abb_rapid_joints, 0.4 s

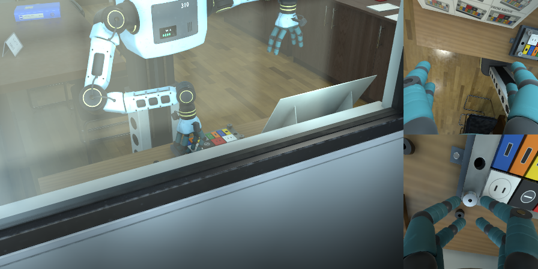R joints 21 35 -58 116 -148 93 146, 350 -112 66, 8 0 -100, -9 100 0, 27, tips 18 -22 131, 19 21 131, -19 16 129, -19 -16 129. L joints 117 98 -103 133 -83 103 -54, 322 361 337, 0 0 -100, 0 -100 0, 112, tips 19 66 131, 19 -66 131, -19 -66 131, -19 66 131. Torso joints 788. Base. Camera 1537 -896 966, -71 49 -51, 59 81 -3
T_ROB_R: MoveAbsJ [20.8,34.9,-57.7,115.7,-148.1,92.9,145.9], vmax, fine, tool0;
T_ROB_R: g_MoveTo 27.0;
T_ROB_R: Set_thumb [18.3,-21.9,131.5];
T_ROB_R: Set_index [18.6,21.3,131.0];
T_ROB_R: Set_middle [-18.6,15.5,129.3];
T_ROB_R: Set_ring [-18.6,-15.5,129.2];
T_ROB_L: MoveAbsJ [117.4,97.7,-102.9,132.6,-82.8,102.8,-54.0], vmax, fine, tool0;
T_ROB_L: g_MoveTo 111.7;
T_ROB_L: Set_thumb [18.6,66.1,131.0];
T_ROB_L: Set_index [18.6,-66.1,131.1];
T_ROB_L: Set_middle [-18.6,-66.1,131.0];
T_ROB_L: Set_ring [-18.6,66.1,131.0];
Set_torso [788.5];
Set_base [0.0,0.0,0.0];

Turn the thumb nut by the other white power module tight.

T_ROB_R: MoveAbsJ [30.9,39.1,-68.3,115.7,-137.6,85.7,95.3], vmax, fine, tool0;
T_ROB_R: g_MoveTo 26.5;
T_ROB_R: Set_thumb [18.4,-21.6,131.4];
T_ROB_R: Set_index [18.6,21.8,130.9];
T_ROB_R: Set_middle [-18.6,20.4,131.1];
T_ROB_R: Set_ring [-18.6,-20.4,130.9];
